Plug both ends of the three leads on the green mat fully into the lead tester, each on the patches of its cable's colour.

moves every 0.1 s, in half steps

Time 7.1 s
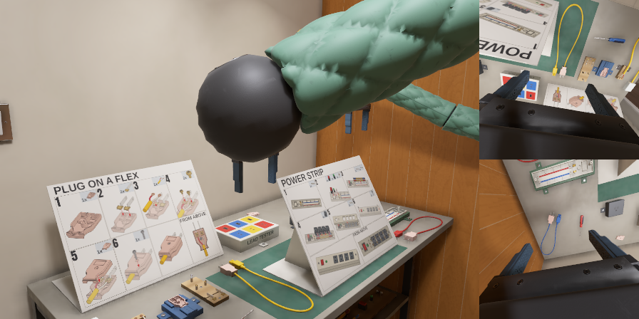C512 R611552618500600500428500430110e709543553 L509567485500600500428500431110e503507358

R503496499 L501496498
R503498499
R505498499
R508498498 L503498499 B501501501
R510496499 B502502501
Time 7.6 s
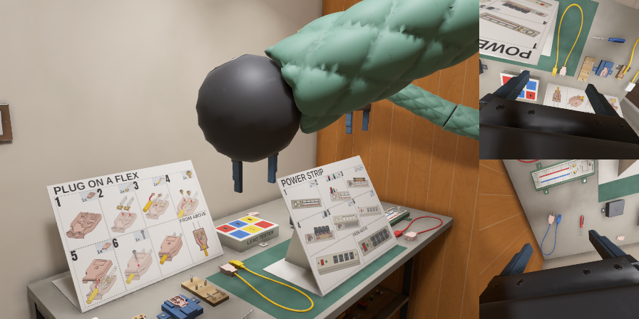C512 R611552618500600500428500430110e710543553 L509567485500600500428500430110e502507358

R509496500 B502502501
R513496501 B502503502
R518496501500502500500 B503504502
R521496500 B504504502
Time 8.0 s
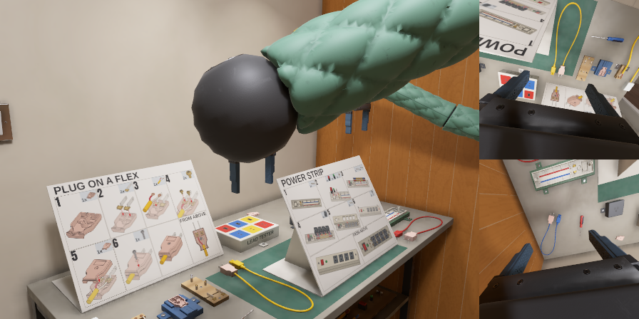C512 R611552618500600500428500430110e709543552 L507567484500600500429500430110e501508357

R521498500 B504504503
R522498501 B504505503
R527498502500502500500 B505505503
R530496501 B505506504
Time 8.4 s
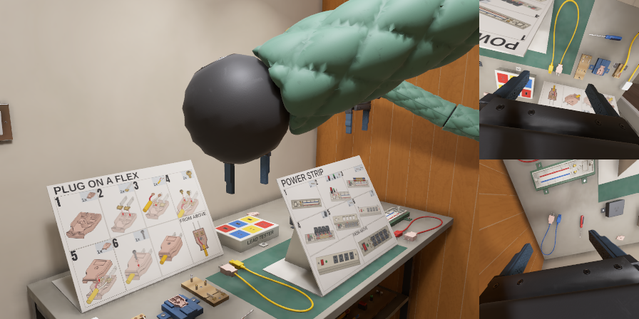C512 R611552618500600500428500430110e709543552 L504567483500600500429500430110e499508356

R531498502500502500500 B505506504
R533496503 B506507504
R536496503500502500500 B507507505
R537498504 B507508505
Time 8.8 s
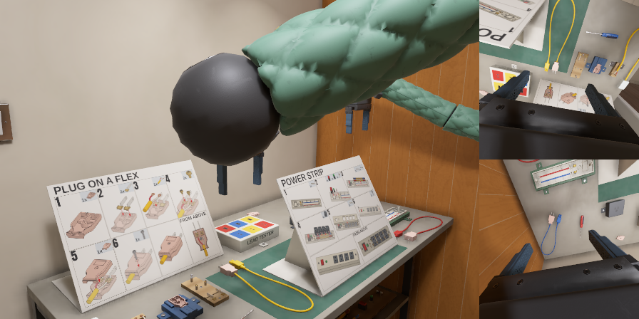C512 R611552618500600500428500430110e709543552 L499567480500600500430500429110e496508353

R537498504500502500500 B507508505
R542496504500502500500 B508509505
R543496503500502500500 B508509506
R545496504500502500500 B508510506
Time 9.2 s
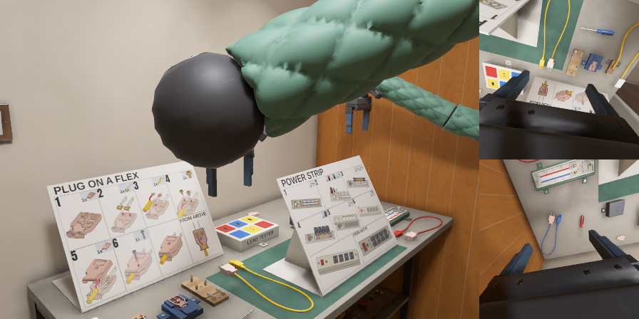C512 R611552618500600500428500430110e709543552 L492567477500600500431500428110e491508350

R546498503500504500500 B509510506
R549498505 B509510506
R548496507500502500500 B509510507
R552498505500502500500 B510511507
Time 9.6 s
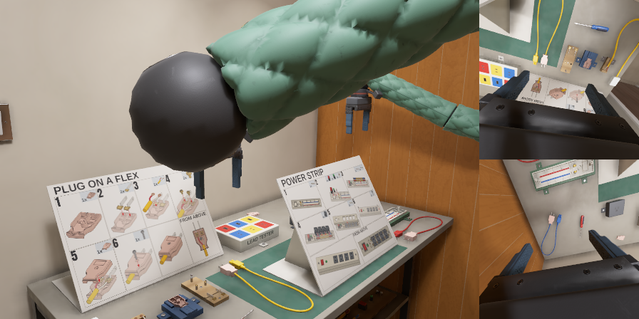C512 R611552618500600500428500430110e709543551 L485567473500600500432500426110e487508346

R554496504500504500500 B510512507
R553498504 B510511507
R554496505500502500500 B511512507
R556496506500504500500 B511512507
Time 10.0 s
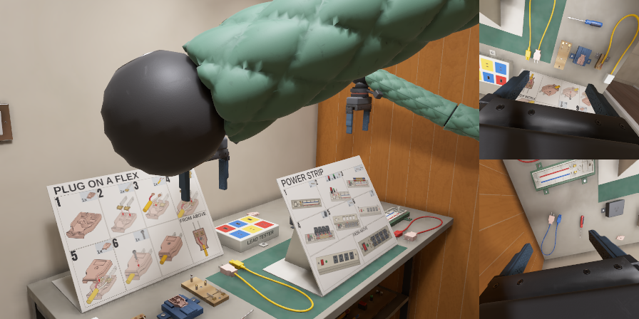C512 R611552618500600500428500430110e708543550 L477567469500600500434500425110e481508342

R556498507 B511512508
R558496504501504498500 B511512508
R560496505 B511513508
R560496506500502500500 B511513508
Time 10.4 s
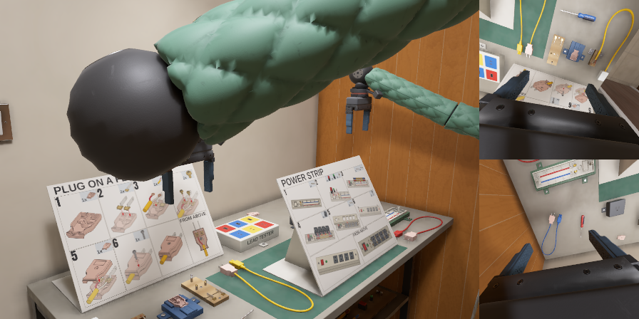C512 R611552618500600500428500431110e708541548 L470567465500600500435500424110e476508337

R561496504500504500500 B512513508
R563496506 B512514508
R561498508500504500500 B512514508
R562496507 B512514509
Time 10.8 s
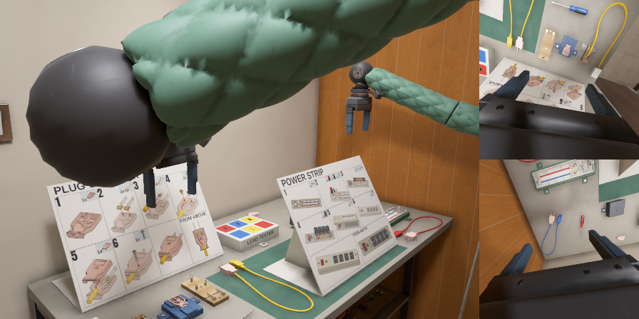C512 R612552618500600500428500431110e707540546 L460567459500600500438500422110e470508332

R564496505500504500500 B512513509
R562496505 B512513508
R564496506500504500500 B512514508
R563496507 B512514509
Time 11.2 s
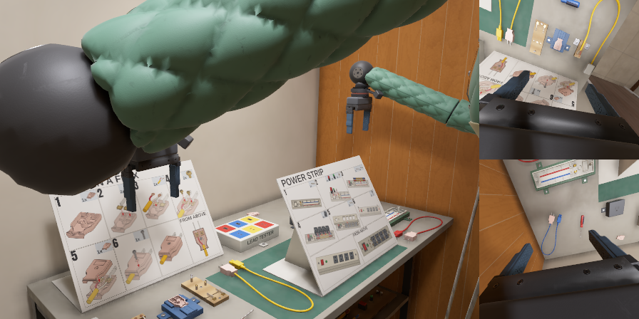C512 R612552618500600500428500431110e705538543 L452567454500600500439500421110e464508326

R562496506501504498500 B512514509
R562496506 B512513508
R560498505500504500500 B512513508
R562498507 B512513508
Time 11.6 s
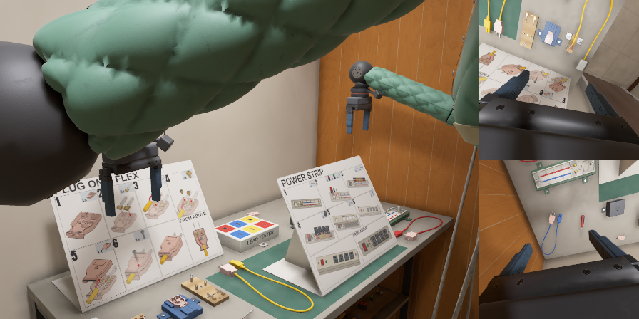C512 R612552618500600500428500431110e703537540 L442567447500600500442500419110e458508321

R563496506500504500500 B512514508
R561494505 B511513508
R560496504501504498500 B512513509
R560496504 B512513508
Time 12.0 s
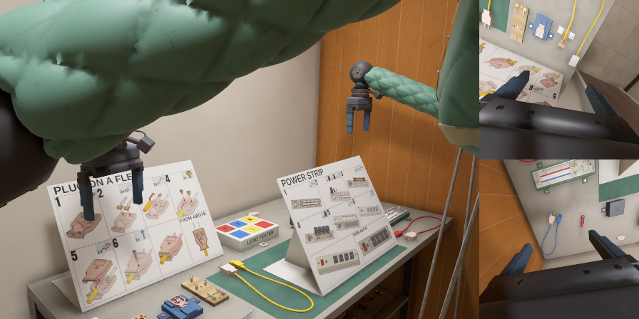C512 R612552618500600500428500431110e700536536 L433567440500600500444500417110e453508315

R557496505500502500500 B511513507
R558496506500504500500 B511513508
R555496504 B511512508
R555496504 B510512507
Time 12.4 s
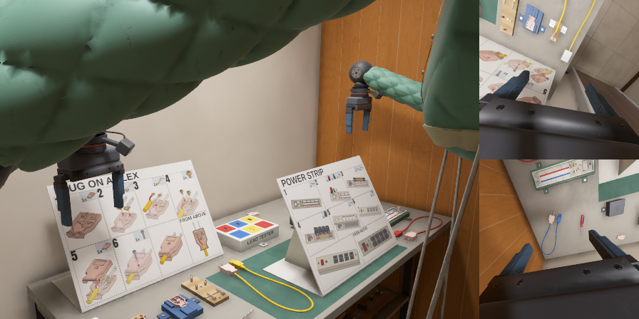C512 R611552618500600500428500431110e696535532 L426567435500600500445500416110e447508309

R554496506500502500500 B510512507
R555496505500504500500 B510512507
R551498504 B510511507
R548498504500504500500 B510510507
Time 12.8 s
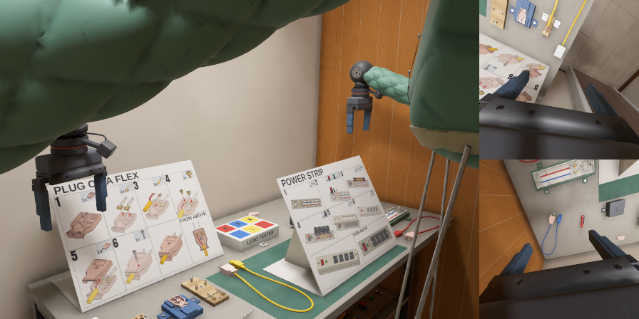C512 R612552618500600500428500430110e693534528 L418567429500600500447500415110e443508304

R548496505 B510510507
R548496505 B509511506
R545496502501502499500 B508510506
R544496501 B508509506
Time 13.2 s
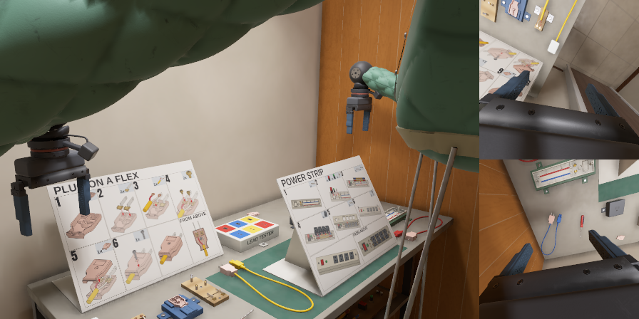C512 R612552618500600500428500431110e689534524 L412567424500600500449500414110e439508300

R541496501500502500500 B508509506
R541496504500502500500 B508509505
R537496503 B507508505
R534496503500502500500 B507507505
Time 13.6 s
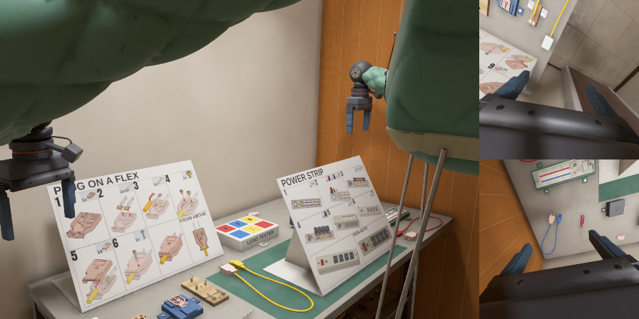C512 R612552618500600500428500430110e685534521 L407567419500600500450500413110e436508296

R533498502499502499500 B506507504
R532496502 B506507504
R528496501501502499500 B505506504
R526496498 B505506503
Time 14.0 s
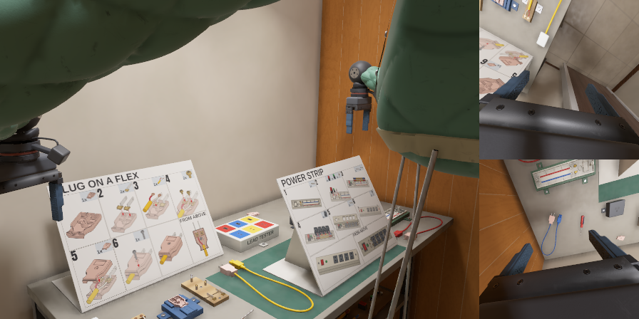C512 R611552618500600500428500430110e682533520 L403567415500600500451500413110e433508292

R524496499500502500500 B505505503
R523496501 B504505503
R518496502 B503504503
R517496501 B503503502
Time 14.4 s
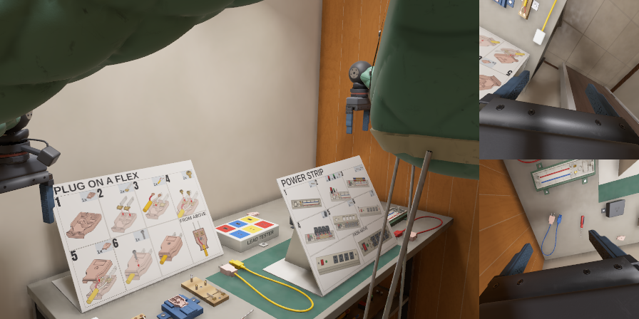C512 R612552618500600500428500430110e680533518 L400568413500600500452500412110e432508290

R516496499 B503503502
R513498499500502500500 B502503501
R509496497 B502502501
R507494496
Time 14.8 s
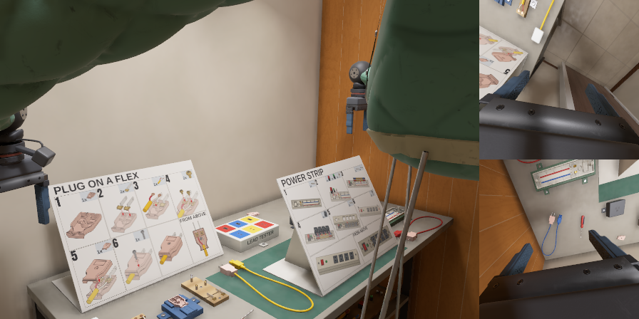C512 R612552618500600500428500431110e679533517 L398567412500600500452500412110e430508289

B501501501
R503498497
hold
hold
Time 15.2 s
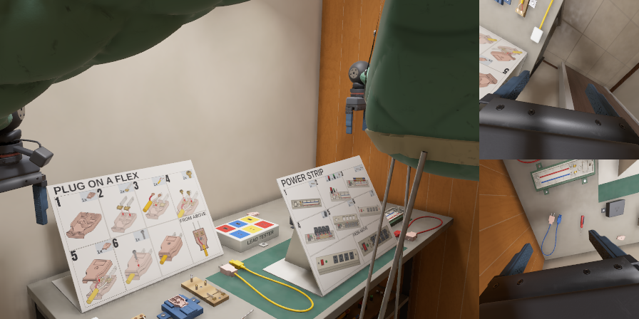C512 R611552618500600500428500431110e678533517 L398567411500600500452500412110e430508289

R500496497499500499460 L501496499
R499496496490498493460e507464531 L510492507500496494500
R496498496482496487460e514432553 L516486520499490487500
R496502496474494478460 L525476536498486483500
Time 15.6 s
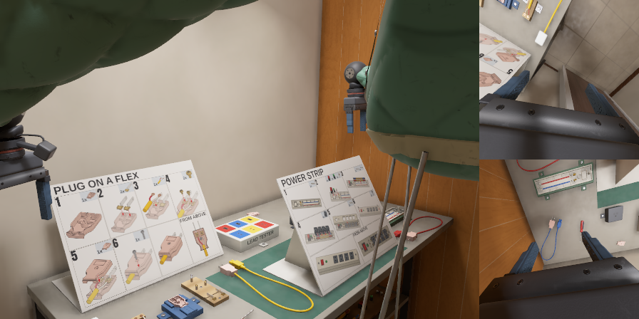C512 R611552618507599491429499429074e680526522 L400566414506600499457502410110e430508291

R493502495467492473460e491408585 L532470549498484480500
R490500495464490470469e493378596 L537468555498482480500
R492498494464488470500e487350604 L540464561499482482500
R492500491464488470500e468348603 L541462562499482484500
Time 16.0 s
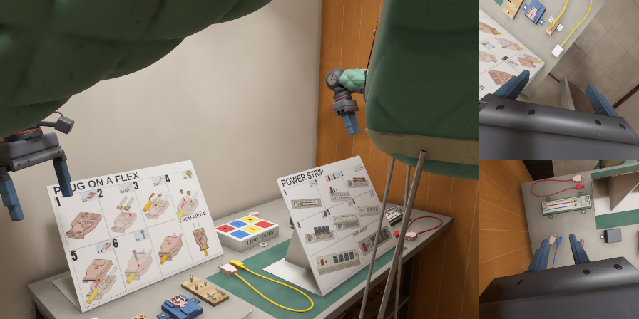C512 R609554617530590468434495425039e680503540 L408559427520598500469506405110e427511303

R495500491468492475500e453372590 L537466555499486487500
R497498494479494484500e455416563 L525476536500490492500
R500496494489496491500 L515484519502494496500
R502496493492496494500e469462531 L512486510501496499500
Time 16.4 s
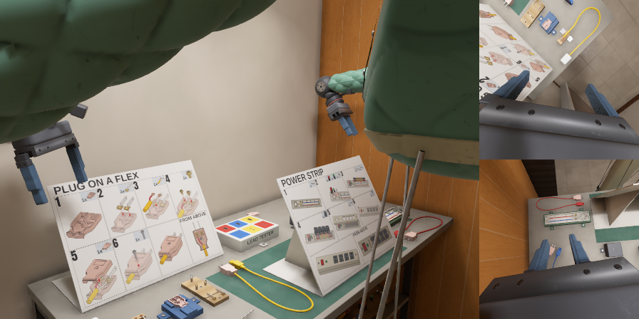C512 R608554617542580457437492423039e674485552 L413555435525597501476507403110e426513310

R499498493492496494500 L512488510500498497500
R499500496492498494500 L509490513500498497500
R497500497493498493500e463464531 L509490516502496496500
R496500496492496494500 L509488516
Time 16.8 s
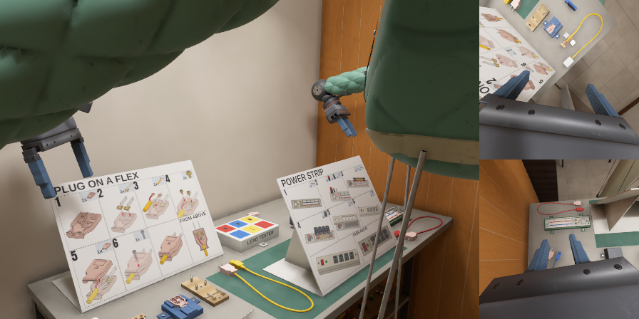C512 R607555617546575453438490422039e669479556 L415553438527596502478508403110e426514313

R497498494492496494500e461460531 L509490513500496497500
R502496493492496494500e462458530 L509490513500496497500
R505494493493496493500e465470524 L511488512500496497500
R506496492495496494500e470494517 L511488512
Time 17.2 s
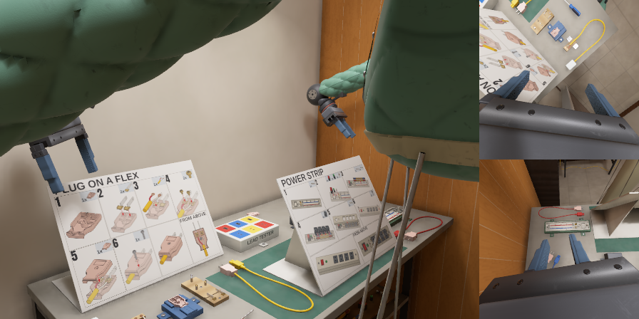C512 R606556617552569450440488421039e663468562 L417551442529596502481508402110e426514316

R505492493495498494500e474514510 L509488513500498497500
R505500493493496495500e474534507 L512488516502496496500
R505510493493494495500e477542505 L513488518502494496500
R503516494494494497500e476542506 L515484522500494497500
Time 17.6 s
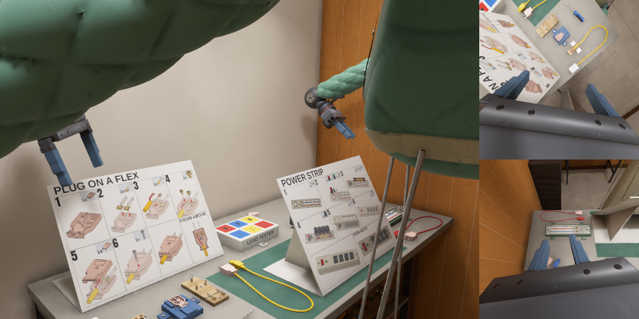C512 R606558617556565449442487420039e658465564 L419549446531595504484509402110e426515320

R502516496494492497500e471540507 L515484522500496497500
R499514496496492496500e471536507 L515482522500496497500
R497514494496492496500e471532507 L513486520502496496500
R499514496494494497500e471532507 L515486522502494496500
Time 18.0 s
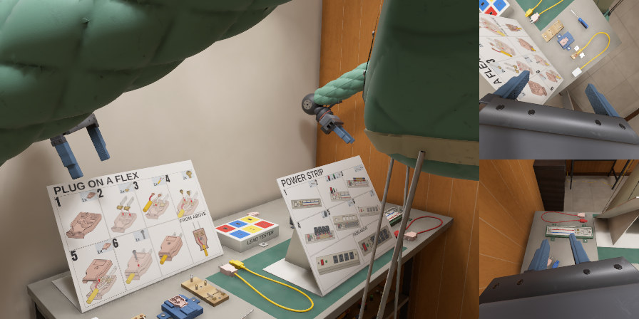C512 R606562617561561449446485417039e655467566 L422546451533594505488510401110e425515324

R499510499496494498500e470528509 L515482522
R501538501507494507500e479518506 L525476539500492494500
R505584509527494524500e496502501 L543460570502486490500
R513612523538506533500e501502499 L553448593502482487500
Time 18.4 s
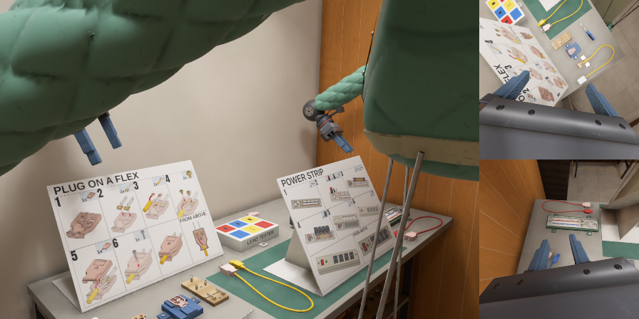C512 R606574619556572458450489414039e653467567 L428540463538592508496511401110e425516333

R518620540538526530500e493526498 L558444601502482487500
R519610556529544520500e476570500 L556444601502482487500
R520598563514556503500e446614501 L554446600502480487500
R518582557502558493500e418634500 L550448595502480487500
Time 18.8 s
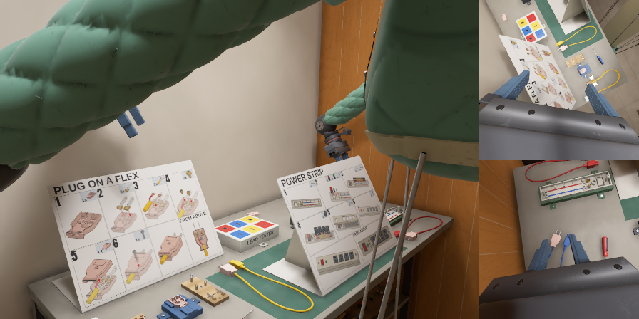C512 R610597631536582456426496433039e650476566 L439529485545588515511511401110e427517353

R514568544495554488500 L550446593502482487500
R513558526492544488500 L552448591502482487500
R514546509493532490500 L554446594502482485500
R513534496495520494500 L557442597503480483500
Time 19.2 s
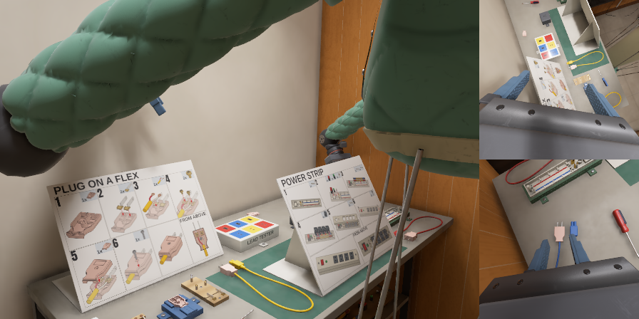C512 R612609637527577443409500458039e634497565 L450519506551583521525509404110e430515371

R510522490497510497500 L557440600503478483500
R506514486 L557442600502478482500
R506506489 L557440603504478477500e537482605
R505502490 L551446597502476476500
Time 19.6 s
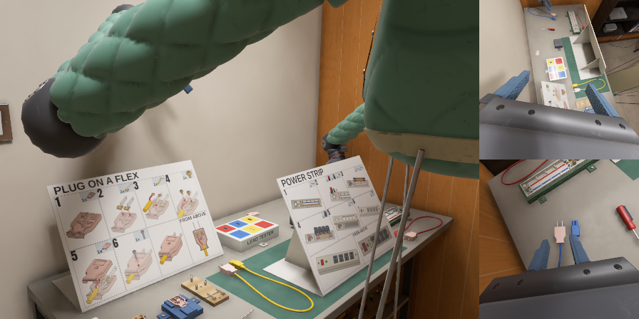C512 R614613636526577441408500460039e631502564 L462507528559575531541506409110e437513390

L542452584502478476500
L533460565504482478500
L522470542504486480500
L516480526502490485500
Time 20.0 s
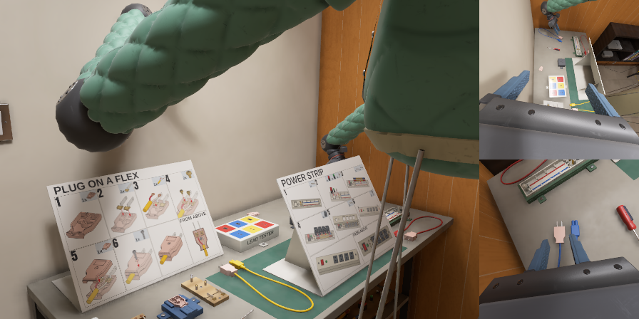C512 R613613636526577441408500460039e631502564 L468500541565565539552499415110e443513401

L508486514502492490500
L507490507
L504494502501498499500
L503496497
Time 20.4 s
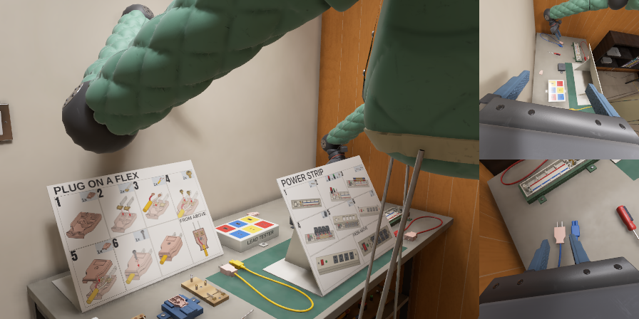C512 R614613636526577441408500460039e631502564 L469499543566562541554498416110e445514403

hold
hold
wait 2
L500494494
L502492493
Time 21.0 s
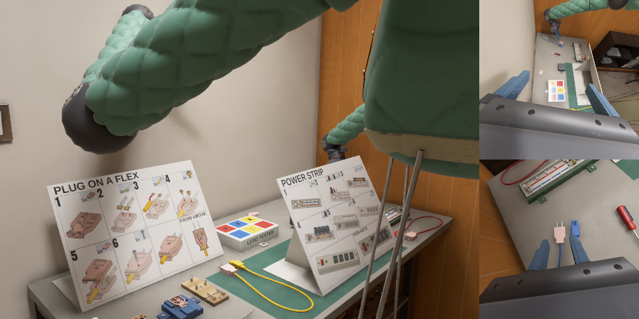C512 R613613636526577441408500460039e631502564 L469499542566562542554498416110e445515403

L502494493
hold
hold
R505508485
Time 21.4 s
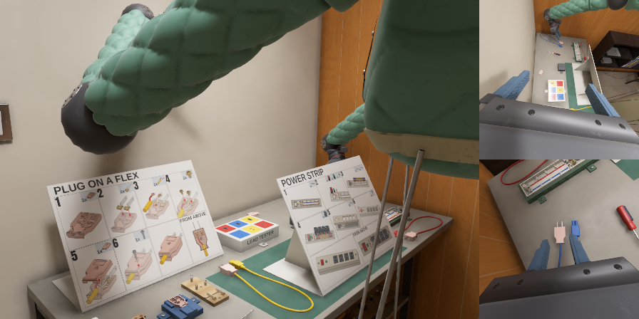C512 R613613636526577441408500460039e631502564 L469499542566562542554498416110e445515403

R509522478
R513536469
R514540468
R514538468
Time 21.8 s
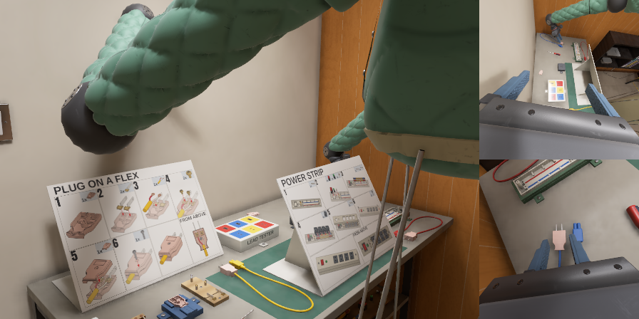C512 R615621631526577441408500460039e632505562 L469499542566562542554498416110e445515403

R512532472501502499500
R509520481
R506516483
R506518483
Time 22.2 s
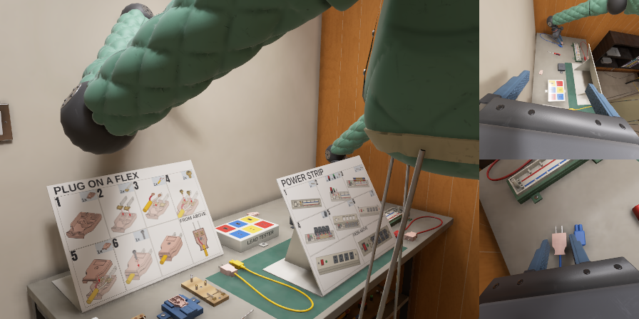C512 R616624629524577441408499461039e633507561 L469499542566562542555498416110e445514403

hold
hold
R506516483
R506516483502498496500
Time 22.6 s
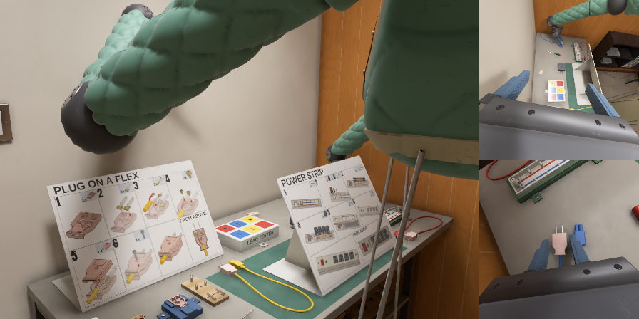C512 R617624629524577441408498461039e632508561 L469499542566562542554498416110e445514403

hold
hold
R503514483503498494495
R505502490
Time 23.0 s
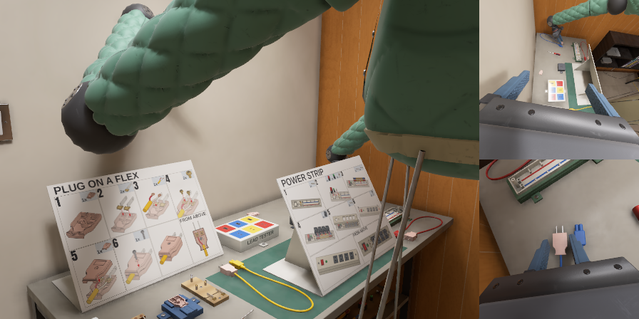C512 R617624629524577441408499461039e633507561 L469499542566562542554498416110e445514403

R504492496502498496500
R504490499
R503492497
R503498492
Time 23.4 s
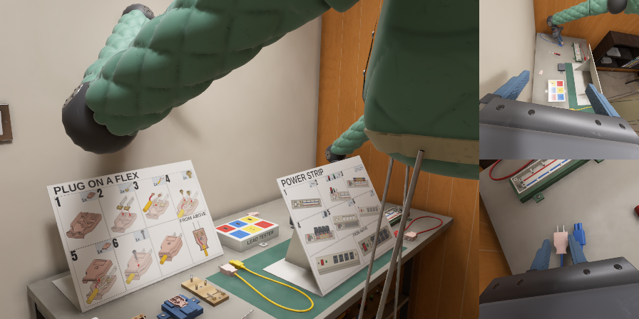C512 R617624630525577441408500460034e633507562 L469499543566562541554498416110e445514403

R503502486
R503506486
R503506489
R503506492
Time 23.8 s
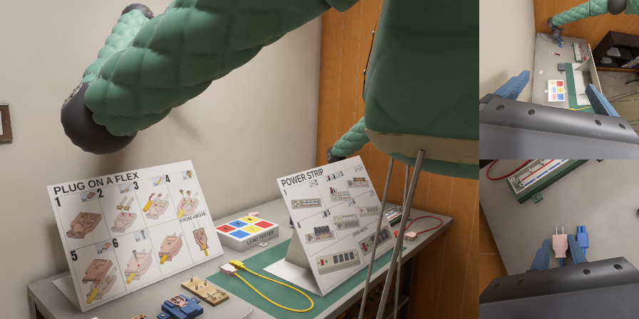C512 R617626628526577441408500460034e634507561 L469499542566562542554498416110e445515403

R502502493
R502500493
hold
hold
hold
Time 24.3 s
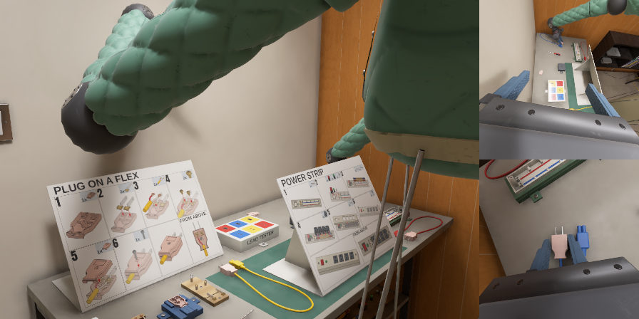C512 R617627628526577441408500460034e634508561 L469499542566562541554498416110e445515403

R502494496500500500466
hold
hold
hold
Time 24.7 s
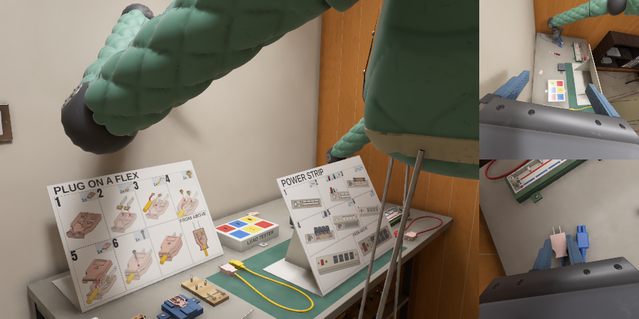C512 R617627628526577441408500460027e633508561 L469499542566562542554498416110e445515403

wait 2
R503492494
R502482493
R502464493
R502442496503500500500e511468512
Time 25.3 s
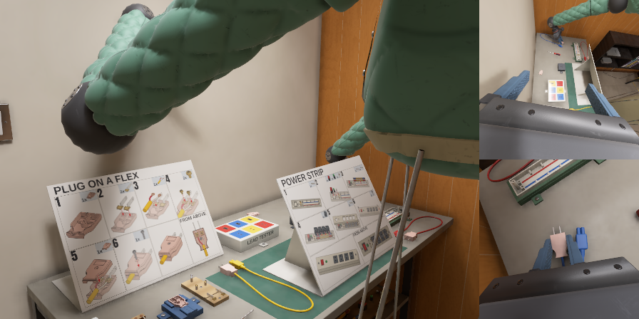C512 R617625627526577441408500460027e636505561 L469499542566562541554498416110e445515403

R503420494504500502500e528444515
R502396490506500503500
R499380484508500506500
R499374482511498506500
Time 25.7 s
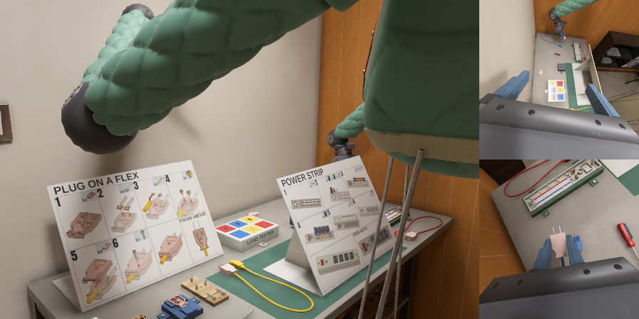C512 R617608626525579444409501460027e650482565 L469499542566562541554498416110e445515402

R498372477514498506500
R495368474517498509500
R494362473518498511500
R494364470518496511500
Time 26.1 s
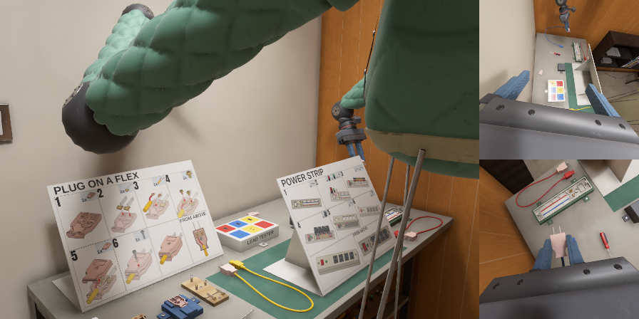C512 R616582622522586454409501458027e661448564 L469499542566562541554498416110e445515403

R494364470521496511500e528368474
R496364469521496511500e527372464
R496366469519496512500
R497368470519496512500
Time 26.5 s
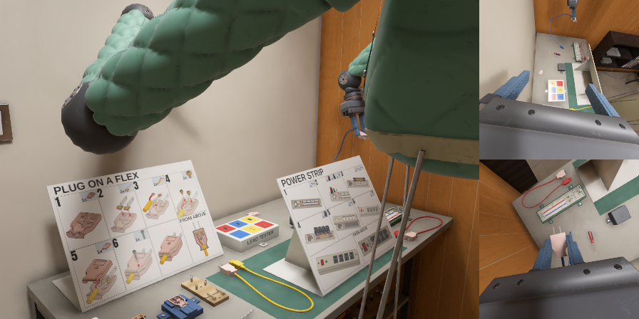C512 R615551615516594469411501455027e667415556 L469499542566562542554498416110e445515403

R495372472519496512500
R497374473518494511500
R498378474515494508500
R499384479512494508500
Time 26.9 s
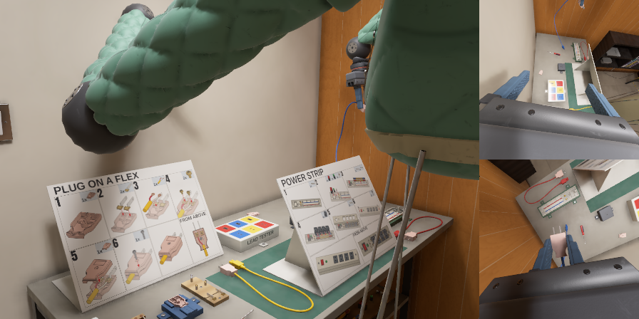C512 R614529610511598481412500452027e673392541 L469499542566562541554498416110e445515403

R499396484508496506500
R500402489507496505500
R492412491504496502500e502474479
R476418492503494503500e496480490
